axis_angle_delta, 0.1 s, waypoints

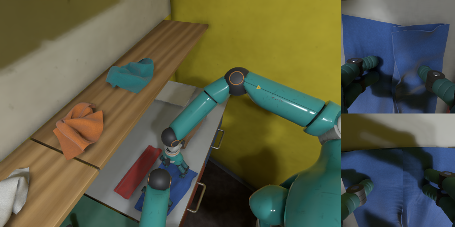R 505 -92 838, 1 1 -100, -100 3 -1, 65, tips 0 -41 145, 12 41 146, -12 40 147. L 498 66 844, 21 -1 -98, 98 -3 21, 51, tips 0 35 146, 12 -33 146, -12 -33 146. Base. Camera 236 279 1659, 40 -58 -71, -86 -50 -7

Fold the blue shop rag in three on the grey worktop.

right position: 0.0 0.0 -0.2; rotation: 0.99 -0.08 0.11 0.4; gripper: 6.6; thumb: 0.0 0.0 0.0; index: 0.0 -0.2 0.0; middle: 0.0 0.0 0.0
left position: -0.5 0.0 -0.1; rotation: -0.66 0.75 -0.06 0.4; gripper: 5.2; index: 0.0 0.0 0.0; middle: 0.0 -0.1 0.0
base: 0.0 0.0 0.0
